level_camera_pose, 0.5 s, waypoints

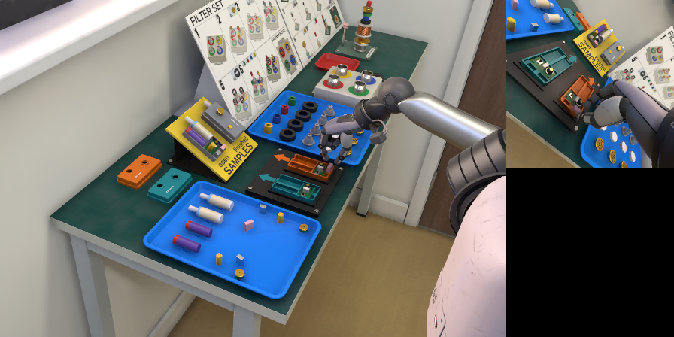R 209 647 915, 0 100 0, -90 0 43, 4, tips 12 27 105, 13 52 105, 6 36 62, -8 34 55. Base. Camera 697, 3 60 80, 100 -6 0
R552662479500600500410500543004t500500500i500500500m500500500r500500500 B500500500

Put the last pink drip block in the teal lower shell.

R528661454500600500401500489013t500494500i500505500
